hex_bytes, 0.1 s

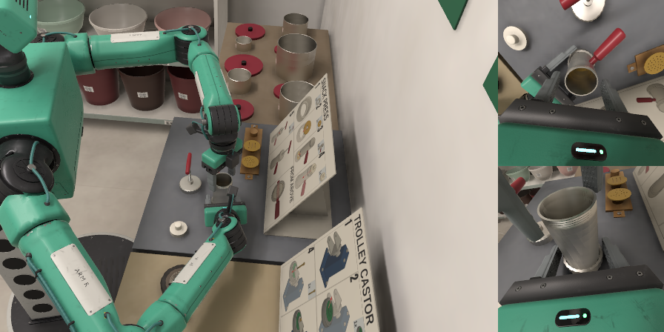R -37 954 807, -12 40 91, 99 1 13, 70. L -37 868 806, -1 100 0, 62 0 78, 69. Camera 979, 3 71 70, 100 -4 0

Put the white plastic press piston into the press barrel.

8397FF7F88008008005CD80F79C74F8047FF799706
